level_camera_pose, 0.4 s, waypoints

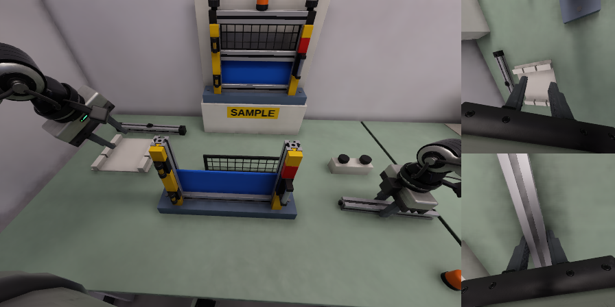R 427 461 247, 0 100 0, -12 0 -99, 30. L -291 285 345, 11 91 41, -52 40 -75, 37. Base. Head 15 45. Camera 479, 0 71 71, 100 0 0
R607615312500600500488500401030 L427571336511591541448540425037 B500500500 E500500

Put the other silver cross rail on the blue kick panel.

R606607312500600500487501401000
